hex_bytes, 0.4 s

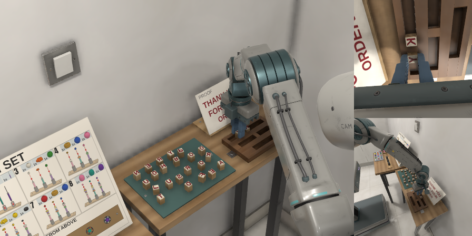R 151 1029 1151, 0 100 0, 63 -1 -77, 16. Base. Camera 1056, -2 64 76, 100 3 0

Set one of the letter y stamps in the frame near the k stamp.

8068017EA800800800C1D800800800
